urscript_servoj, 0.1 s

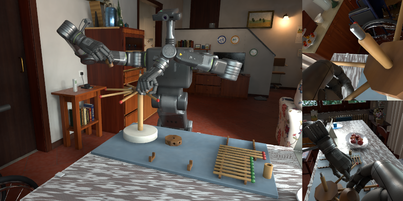R joints 99 44 -69 64 136 -94 -13, 489 -202 409, -51 40 -76, 53 84 8, 30, tips 15 25 125, 23 69 125, 6 69 125, -10 43 56, -22 42 51. L joints 90 26 -75 103 71 -72 26, 488 -9 250, 4 5 -100, -65 76 1, 4, tips 17 -33 106, 18 -59 108, 6 -45 63, -10 -44 56, -22 -41 52. Torso joints 271. Base. Camera 1423 279 476, -93 -27 -24, -28 96 1
servoj([1.7285, 0.7755, -1.2039, 1.1106, 2.3821, -1.6417, -0.2256]) # right
rq_move(177) # right
set_thumb([0.015, 0.025, 0.125]) # right
set_index([0.023, 0.069, 0.125]) # right
set_middle([0.006, 0.069, 0.125]) # right
set_ring([-0.010, 0.043, 0.056]) # right
set_little([-0.022, 0.042, 0.051]) # right
servoj([1.5647, 0.4617, -1.3045, 1.7919, 1.2314, -1.2637, 0.4543]) # left
rq_move(244) # left
set_thumb([0.017, -0.033, 0.106]) # left
set_index([0.018, -0.059, 0.108]) # left
set_middle([0.006, -0.045, 0.063]) # left
set_ring([-0.010, -0.044, 0.056]) # left
set_little([-0.022, -0.041, 0.052]) # left
set_torso([0.271])
set_base([0.000, 0.000, 0.0000])

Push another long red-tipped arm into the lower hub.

rq_move(215) # right
set_thumb([0.016, 0.037, 0.122]) # right
set_index([0.022, 0.064, 0.123]) # right
set_middle([0.006, 0.063, 0.123]) # right
rq_move(233) # left
set_thumb([0.017, -0.031, 0.106]) # left
set_index([0.017, -0.063, 0.108]) # left
set_middle([0.006, -0.044, 0.069]) # left
set_ring([-0.010, -0.042, 0.060]) # left
set_little([-0.021, -0.040, 0.056]) # left
set_base([0.000, 0.000, -0.0001])
